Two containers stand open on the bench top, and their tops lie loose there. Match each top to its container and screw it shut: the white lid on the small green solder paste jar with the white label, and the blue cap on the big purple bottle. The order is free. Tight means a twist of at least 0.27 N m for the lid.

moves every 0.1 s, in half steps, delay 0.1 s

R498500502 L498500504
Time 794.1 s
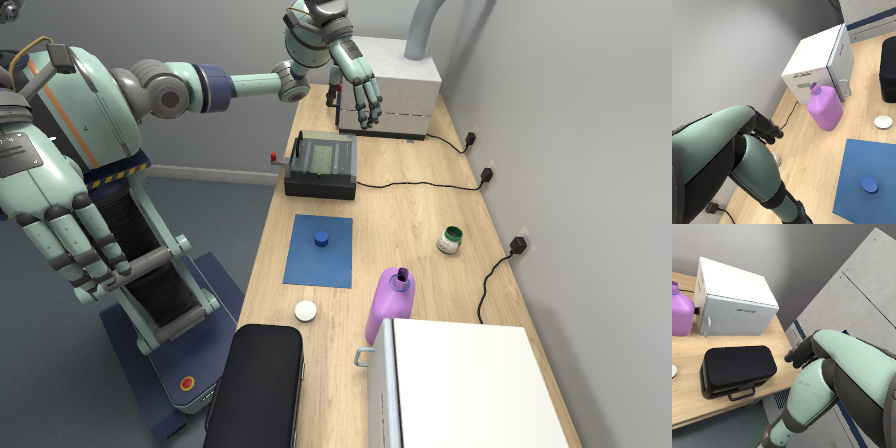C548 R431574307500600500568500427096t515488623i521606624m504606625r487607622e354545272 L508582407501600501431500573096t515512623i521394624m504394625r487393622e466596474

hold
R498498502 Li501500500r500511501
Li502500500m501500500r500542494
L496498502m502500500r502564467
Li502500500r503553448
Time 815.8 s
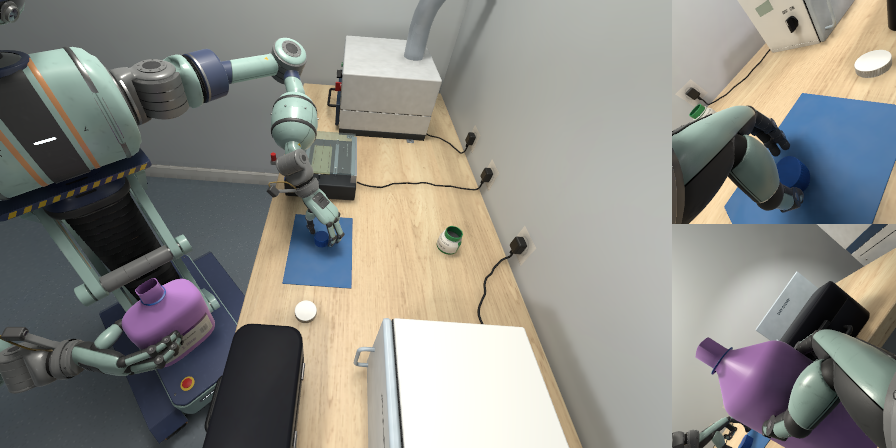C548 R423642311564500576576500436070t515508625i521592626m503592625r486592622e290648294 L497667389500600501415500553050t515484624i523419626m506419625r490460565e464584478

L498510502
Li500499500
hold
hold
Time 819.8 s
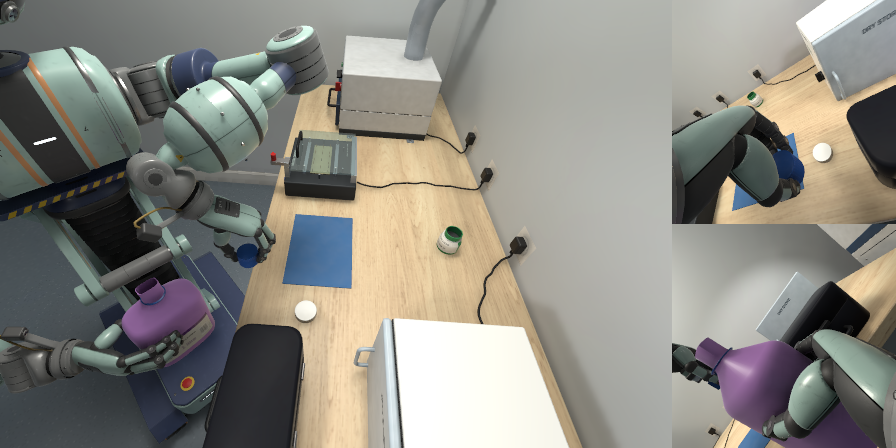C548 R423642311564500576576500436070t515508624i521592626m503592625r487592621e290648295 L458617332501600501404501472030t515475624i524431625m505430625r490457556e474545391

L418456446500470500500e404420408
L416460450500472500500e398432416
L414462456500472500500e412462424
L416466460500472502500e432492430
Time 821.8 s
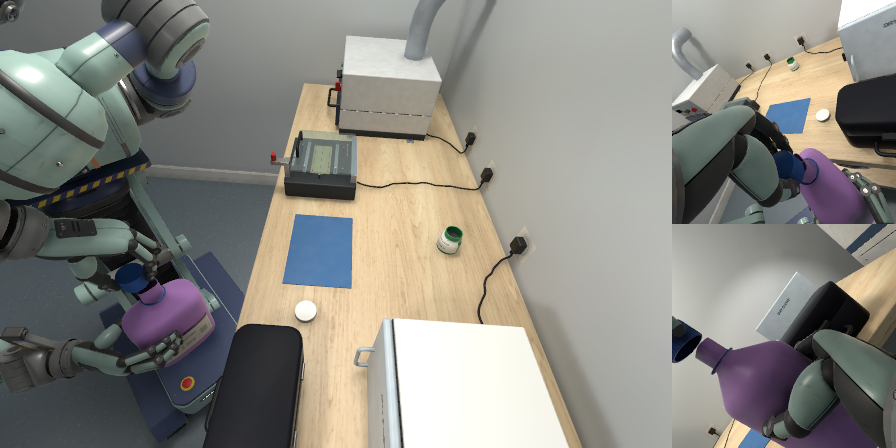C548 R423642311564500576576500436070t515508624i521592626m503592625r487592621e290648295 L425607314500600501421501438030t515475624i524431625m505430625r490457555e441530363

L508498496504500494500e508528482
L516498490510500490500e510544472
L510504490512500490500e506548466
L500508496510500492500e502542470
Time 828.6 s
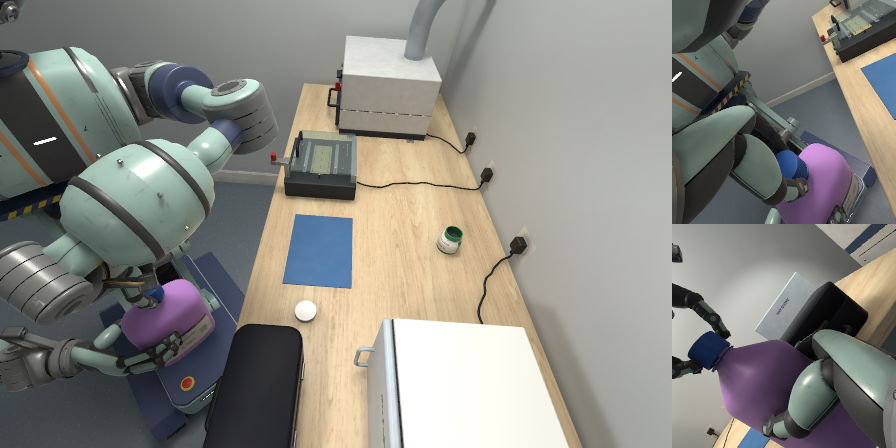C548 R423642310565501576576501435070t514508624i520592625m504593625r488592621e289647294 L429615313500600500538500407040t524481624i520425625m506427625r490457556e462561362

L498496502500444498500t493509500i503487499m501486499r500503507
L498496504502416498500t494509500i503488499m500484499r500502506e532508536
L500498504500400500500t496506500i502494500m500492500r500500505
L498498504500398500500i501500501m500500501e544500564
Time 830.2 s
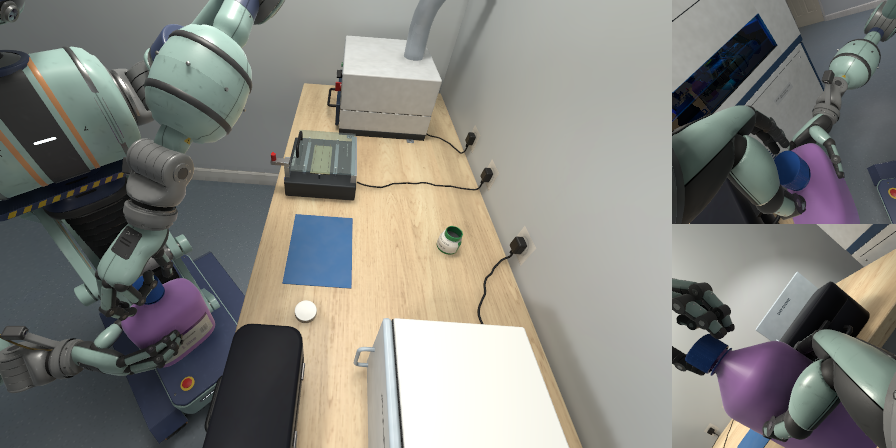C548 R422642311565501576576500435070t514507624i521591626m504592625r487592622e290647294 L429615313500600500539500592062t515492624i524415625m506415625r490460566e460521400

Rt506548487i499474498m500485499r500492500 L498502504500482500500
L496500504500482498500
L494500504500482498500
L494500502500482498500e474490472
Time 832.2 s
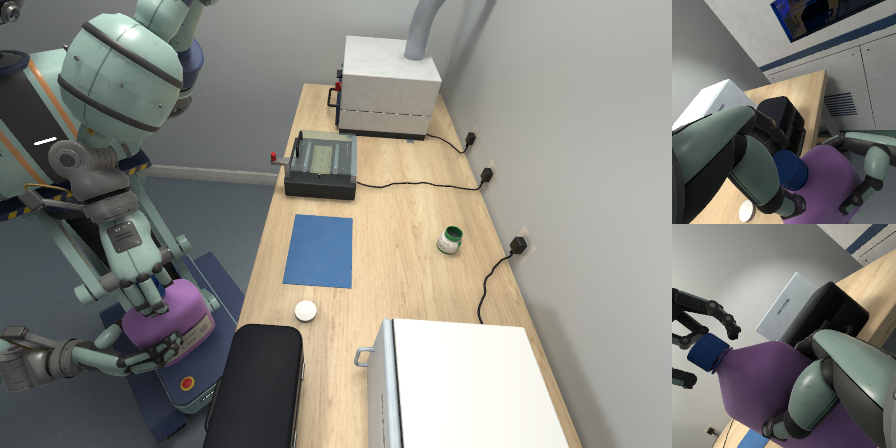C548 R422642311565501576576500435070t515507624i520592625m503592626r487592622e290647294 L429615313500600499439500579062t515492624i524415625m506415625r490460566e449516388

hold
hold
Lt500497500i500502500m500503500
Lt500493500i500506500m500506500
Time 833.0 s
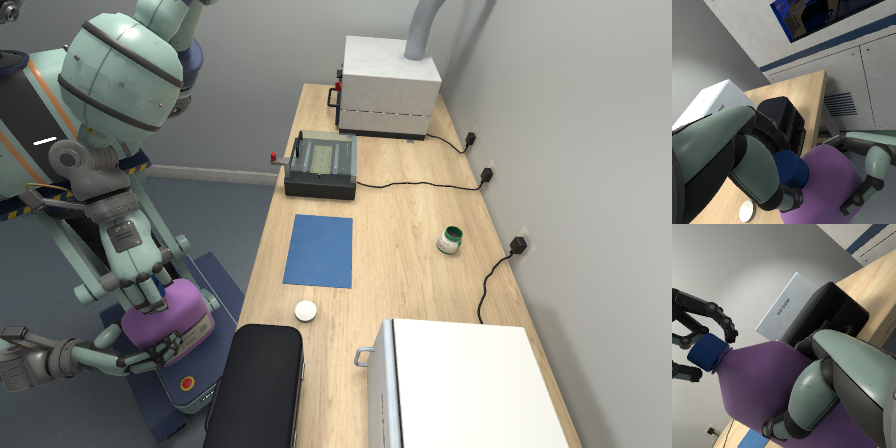C548 R423642311565501576576500435070t515507624i520592625m503592626r487592622e290647294 L430616313500600499439500579042t515482624i524425626m506425625r490460566e449516388

Lt500504500i500511500m500511500
Li500501500
Lt501486497i499506498m500504498r500500499
Lt503464490i498511496m499508495r500500497
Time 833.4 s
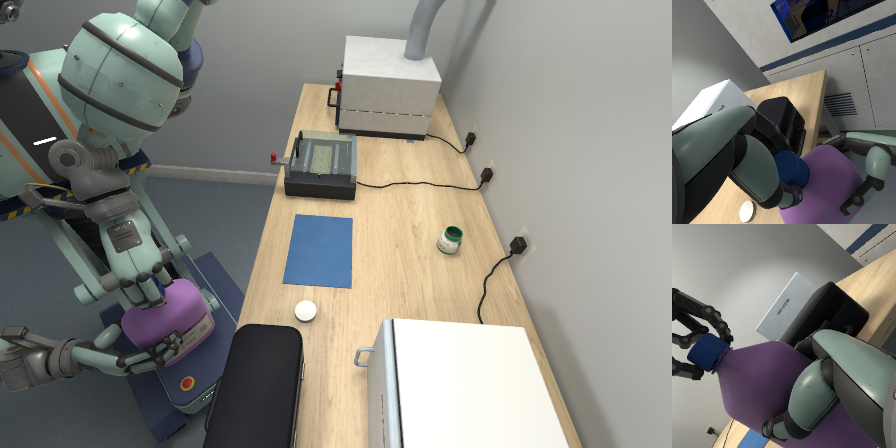C548 R422642311565501576576500435070t515507624i520592625m503592626r487592622e290647294 L430615313500600499439500579036t515485624i524432626m507435626r490460566e449516388

Lt504456485i498518494m499512493
Lt503467489i498517494m499512494r500500497
Lt504466489i497520494m500515494r500500497
Rt503548487i501473498r500492500 Lt504468489
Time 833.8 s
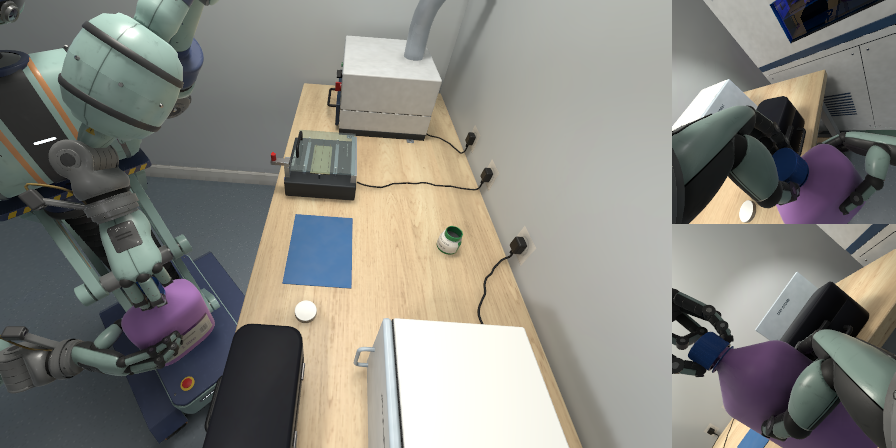C548 R423642310565501576576500435070t516507624i520592625m503592626r487592622e290647294 L429616313500600500439500579030t514477624i525431625m506433625r490460562e449516388

Lr500500497
Lt505467489i497519494m499514494r500500497
hold
Rt502532495i500482500m501490499r501495500 Lr500499498
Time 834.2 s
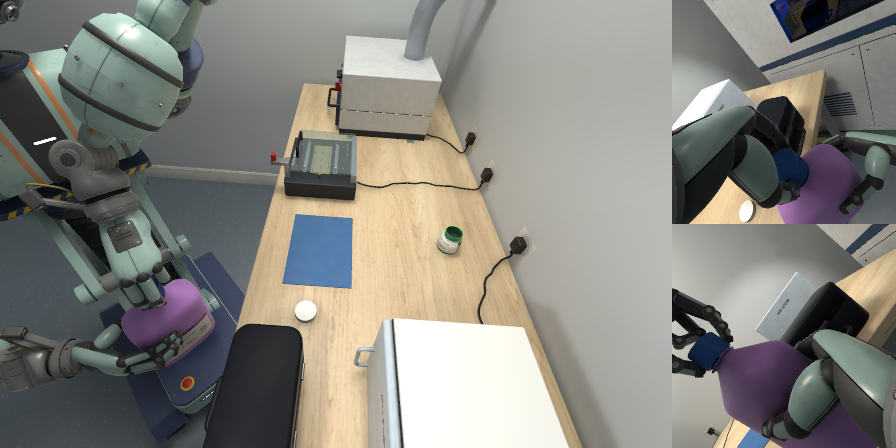C548 R423642310565501576576500435070t515507624i520592625m503592626r486592622e290647294 L430616313500600500439500579031t514478624i524431626m506434625r490460559e449516388

R498496502t500508500i500496500m500498500r500499500 Lt505466488i497520494m500515494r500499498
Rt500499500i500501500m500501500r500501500 L498498504t506462485i497522493m500517493
R498496502 L500498504t506460484i497523492m499518492r500499499
R496496502t501500500i500501500m500501500r500501500 Lt505467489i497519494m499514494
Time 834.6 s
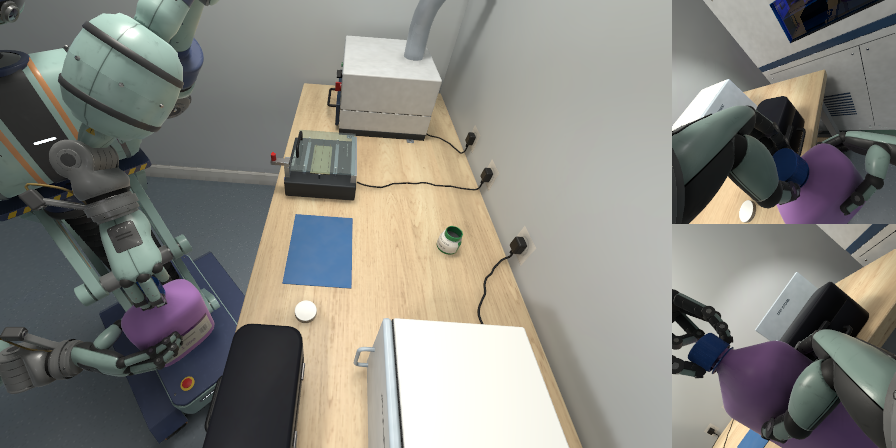C548 R423642310565501576576500435075t515504624i520594625m503594625r486593622e290647294 L430616313500600500439500579030t515478624i525431626m506434625r490458557e449516388

Rt501501500r500501500 L500496504r500499499
R492498496t501498499i500503500m500503500r500504500 L502494510r499499499
R484498486t501495499i501507500m501508500r501507500 L512490522500498498500
R474498474t500491500i501509500m501510500r501509500 L524486536500496498500
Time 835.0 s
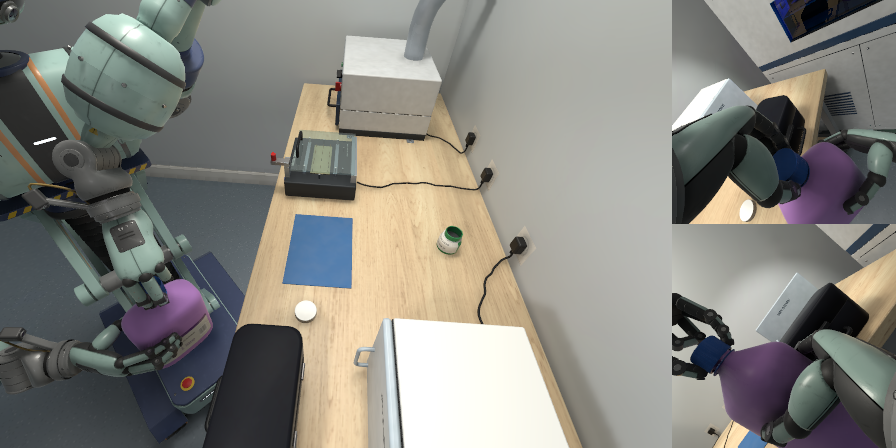C548 R422641309565500576576500435078t515503624i520596625m503596626r486596622e288647295 L430616314500600500439500579031t516478624i524431626m506434625r490457556e450516390

R462498460t500489501m501509500r501508500 L536482552500494500500e554524554
R452498450t500490500i501504499r501507500 L546480566500492500500e580546574
R450498446t500492499 L558478576498490498500t503466488i498520493e592566592
R454498448e494512524 L566478580500490498500t503462485i497523492m500516493e584570604
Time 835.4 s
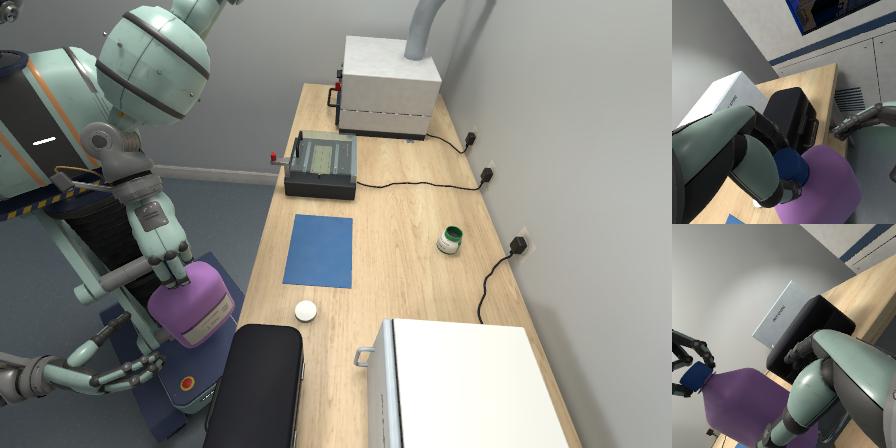C548 R413641300565501576576500435096t515491624i521605624m504606626r487606622e281647299 L439613326500600500435500576031t516478624i524431626m506434625r489457555e463523407

R462498458e504518526 L572480578500490500500t504458482i497525491m500518492e574582612
R470498470 L576484576500488498500t504455480i496526490m499519491e562590612
R484498484 L582486572500488498500e548598608
L588486564500488498500e528588602
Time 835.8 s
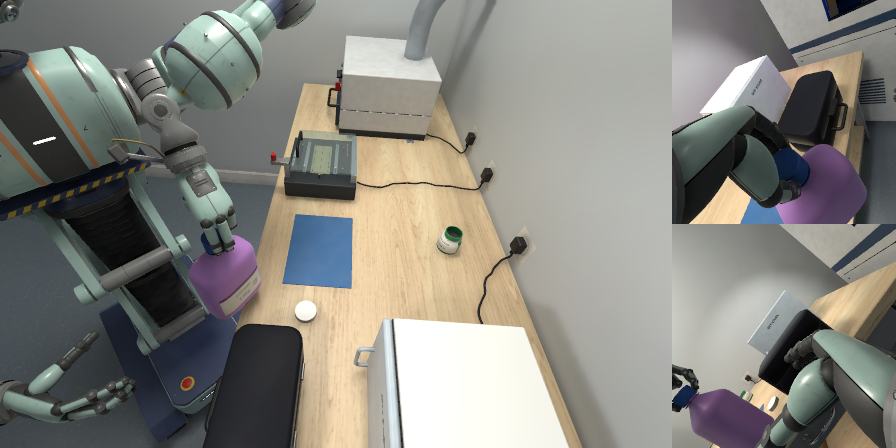C548 R406641292565501576576500435096t515487623i521606624m504606626r488607622e279648303 L455611342501600499430501571030t515478624i524431626m506434625r489457555e476540432

L594486554500488498500e518586590
L598486546500488498500e510578572
R496498502 L600486538500488498500e502556550
L604490528500490498500e498534530
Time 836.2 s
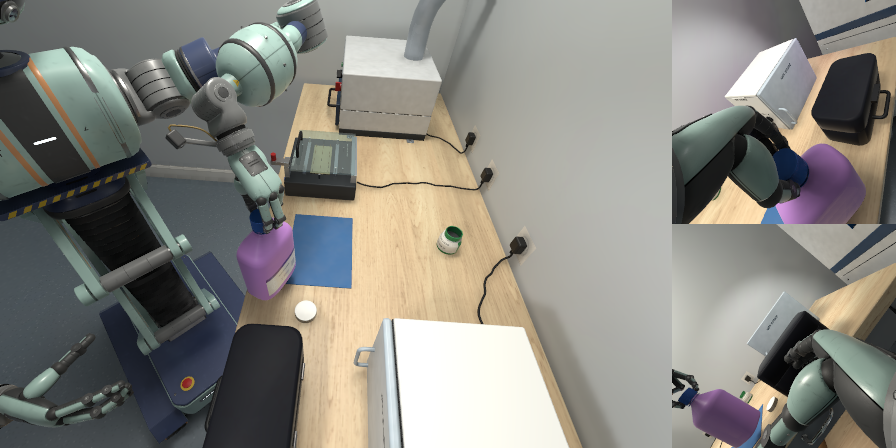C548 R406641291565501576576500435096t515487623i521606624m504606626r488607622e279648303 L477610354501600500423501564030t515477624i523431626m505434625r489457555e478557451

L604492514500490498500e504522506
L604492502500490498500e512518486
L604496490500488500500e516504468
L602500482500488500500e518490452
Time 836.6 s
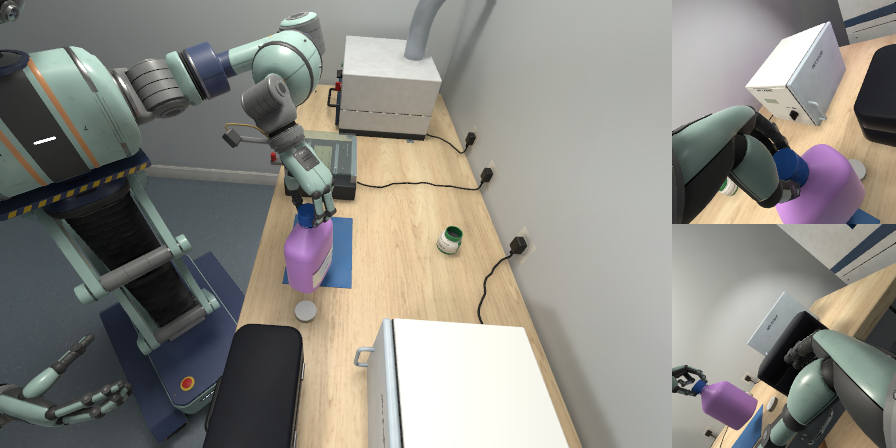C548 R406641291565501576576500435096t515487623i521606624m504606626r488607622e279648303 L497609355501600500420501559030t515477624i523431626m505434625r489457555e478562454

L598502472500490498500e520482438
L594506462498490498500e522480424
L590512454498490498500e522482412
L582514452498490498500e522486404
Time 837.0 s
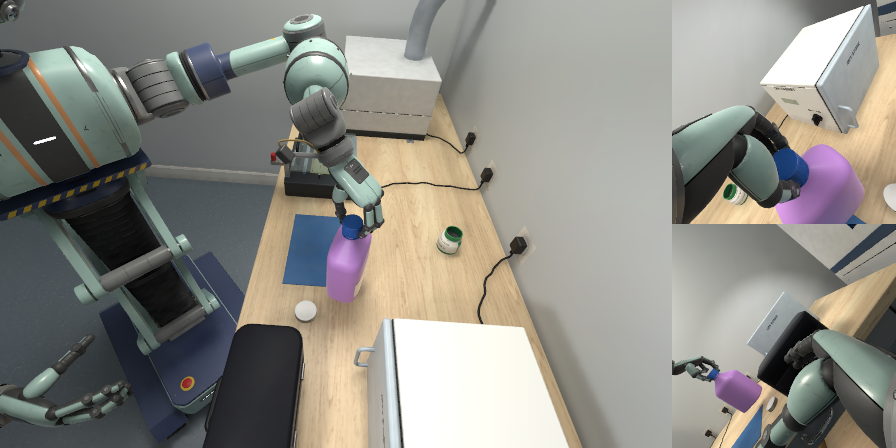C548 R406641291565501576576500435096t515487623i521606624m504606626r488607622e279648303 L519612349501600501415501553030t515477624i523431626m505434625r489457555e481559443

L570518452498492498500e520494404
L554520456498492498500e516498410
L538522464498494498500
L524518474498496498500
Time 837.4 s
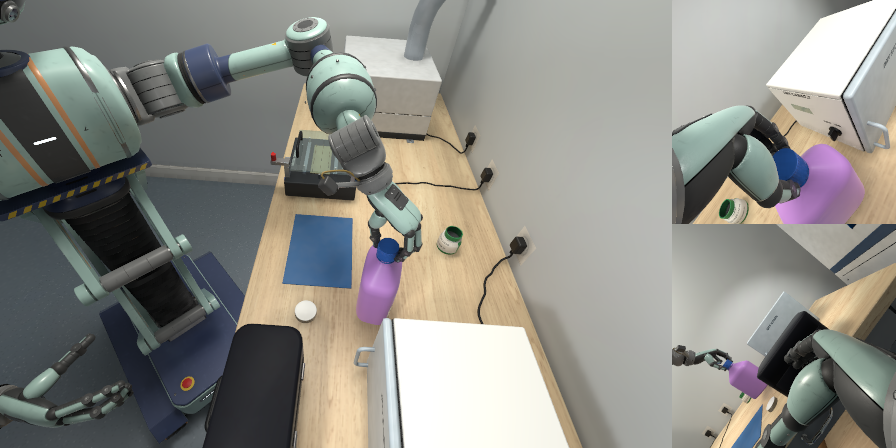C548 R406641291565501576576500435096t515487623i521606624m504606626r488607622e279648303 L535618339502600501412501547030t515477624i523431626m505434625r489457555e484559430

L512516484
L504512492500498500500
L500510496
L498508498
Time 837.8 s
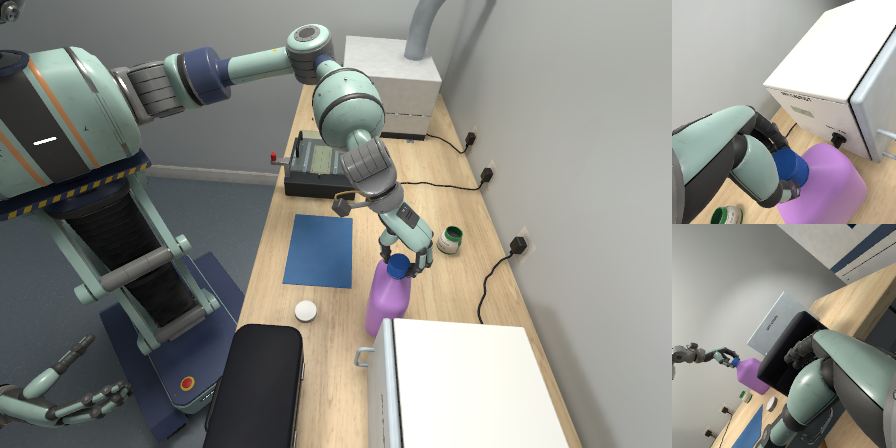C548 R406641291565501576576500435096t515487623i521606624m504606626r488607622e279648303 L538622337502600501411501546030t515477624i523431626m505434625r489457555e485560426

hold
Lt504456480
hold
hold
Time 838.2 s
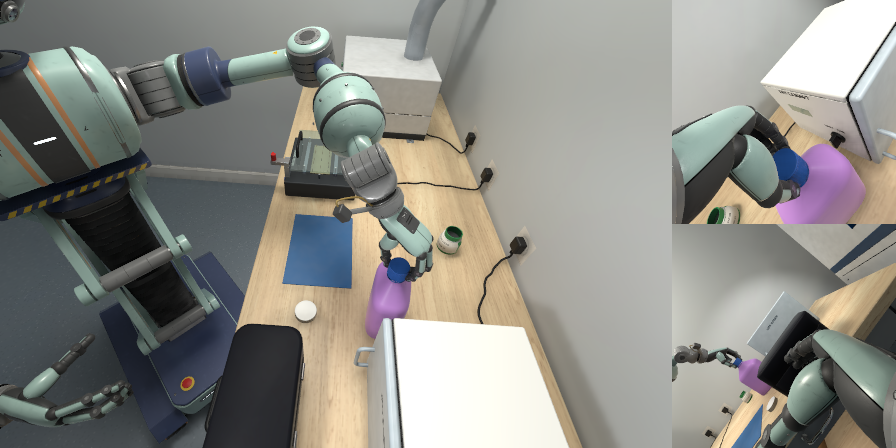C548 R406641291565501576576500435096t515487623i521606624m504606626r488607622e279648303 L538623336502600501411501546030t514477624i523431626m505434625r489457555e485561426

hold
hold
L496492504
hold
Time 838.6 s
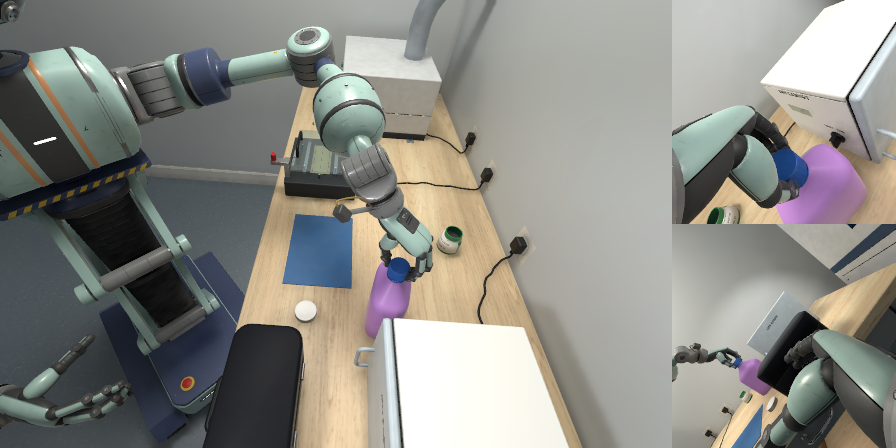C548 R406641291565501576576500435096t515487623i521606624m504606626r488607622e279648303 L538623336502600501411501546030t513477624i523431626m505434625r489457555e485561426

hold
hold
hold
Rm501500500r500496501
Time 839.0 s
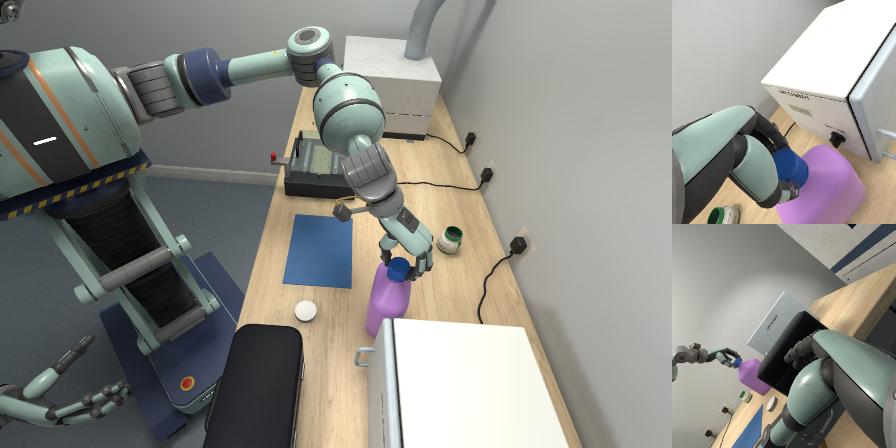C548 R406641291565501576576500435096t515487623i521606624m504606626r488607622e279648303 L538623336502600501411501546030t513477624i523431626m505434625r489457555e485560426

Ri501500500r500476499
Ri502500500m502500500r501442481
Ri502500500r502439455
Rr502460449
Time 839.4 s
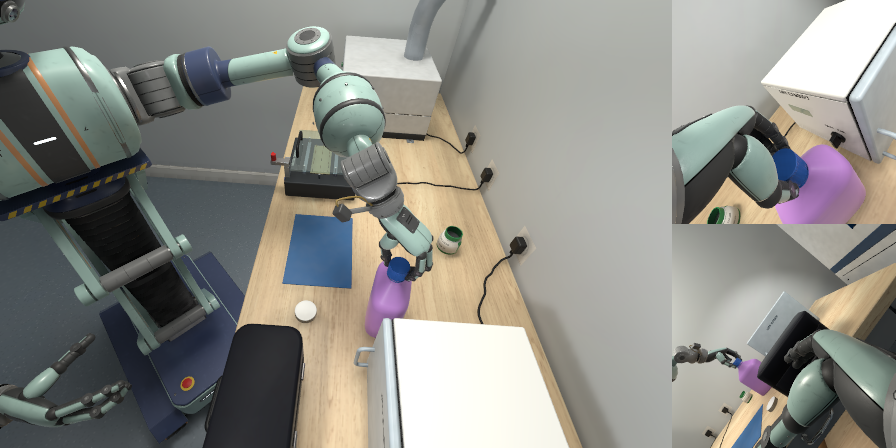C548 R406641291565501576576500435096t515487623i523605624m505606626r488565614e279648303 L538622336502600501411501546030t513477624i523431626m505434625r489457555e485560426

Rm501500500r502487465
Rr501499488
Rr500500494
Rt500501500 L496496504t504470490i498518495m501513495
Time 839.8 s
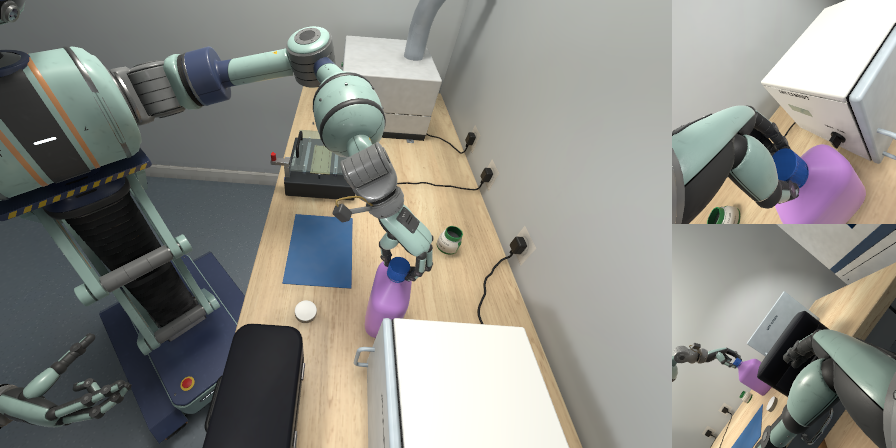C548 R406641291565501576576500435096t515487623i523605624m506606626r490540570e279648303 L538622336502600501411501546030t513477624i523431626m505434625r489457555e485560426

Lt501493499i500504499m500503499
L496494504t500501500i500499500m500499500
L496492502
R498498502 L496492502i500499500
